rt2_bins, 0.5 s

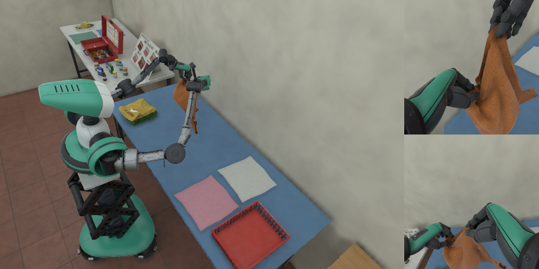R 620 -33 595, 14 85 -51, 99 -16 0, 0, tips 15 38 125, 22 50 126, 5 48 126, -12 47 121, -27 49 110. L 630 99 507, 17 -6 -98, -95 25 -18, 0, tips 22 -40 124, 21 -57 127, 3 -51 126, -12 -47 121, -28 -49 109. Base. Camera -109 -1048 1395, 44 56 -70, 83 -56 7

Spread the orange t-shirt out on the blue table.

0 128 128 128 128 128 128 255 128 128 128 128 128 128 128 128 128 128 128 128 128 128 128 128 128 128 128 128 128 106 123 178 143 130 87 135 128 97 132 128 105 128 129 104 128 128 128 128
